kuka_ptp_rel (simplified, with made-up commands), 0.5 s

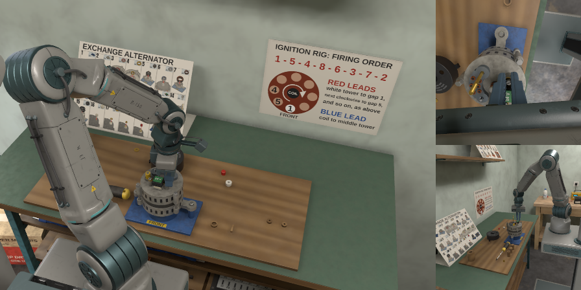R joints -67 26 -78 135 37 45 40, 390 -1 181, 0 0 -100, -98 -21 0, 8. Torso joints 590. Base. Camera -416 -314 1087, 73 17 -67, 26 -96 4

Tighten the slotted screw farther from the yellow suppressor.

PTP_REL {A1 -2.23, A2 5.65, A3 -4.85, A4 0.45, A5 6.13, A6 3.89, A7 16.88}
GRIP(17.8)
